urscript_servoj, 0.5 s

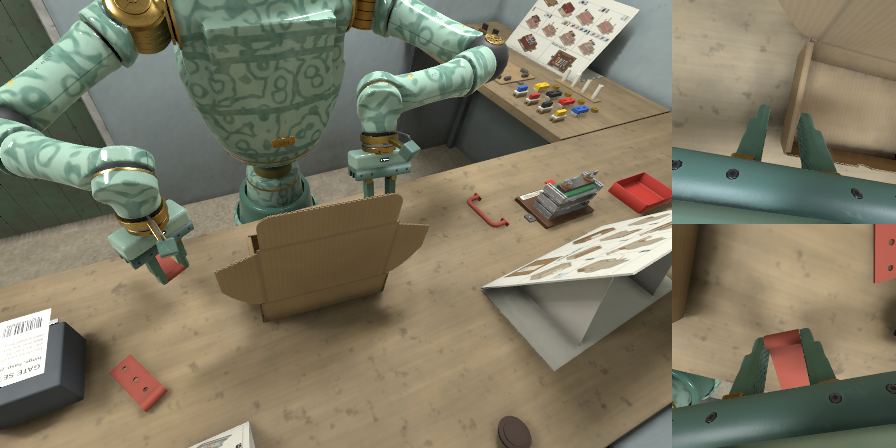R joints 58 59 -56 112 108 -114 53, 449 -308 92, 6 1 -100, 51 -86 2, 34. L joints 88 34 -90 117 88 -100 110, 484 95 135, 40 -6 -91, -11 -99 1, 30. Torso joints 322. Base. Camera 880 -206 624, -59 31 -74, 40 91 6
servoj([1.0164, 1.0318, -0.9779, 1.9575, 1.8787, -1.9982, 0.9289]) # right
rq_move(176) # right
servoj([1.5446, 0.5856, -1.5787, 2.0457, 1.5390, -1.7443, 1.9247]) # left
rq_move(185) # left
set_torso([0.322])
set_base([0.000, 0.000, 0.0000])

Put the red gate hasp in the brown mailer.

servoj([1.2748, 0.6562, -1.1592, 1.8378, 1.9100, -2.1549, 1.7034]) # right
rq_move(200) # right
servoj([1.5441, 0.5866, -1.5782, 2.0461, 1.5386, -1.7435, 1.9236]) # left
